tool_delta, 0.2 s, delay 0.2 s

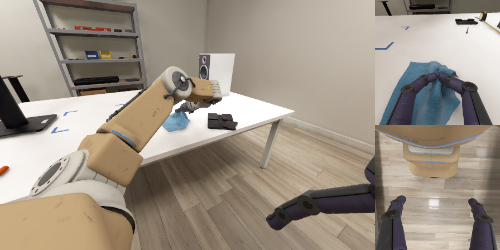R 141 175 28, -15 99 -8, -46 0 89, 126, tips 0 -74 146, 0 74 147. L -44 296 749, -45 50 74, 85 0 53, 0, tips 0 9 144, 0 -7 144. Camera 361, 0 46 89, 100 0 0

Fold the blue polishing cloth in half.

R500500500 L501499500t500483491i500522487
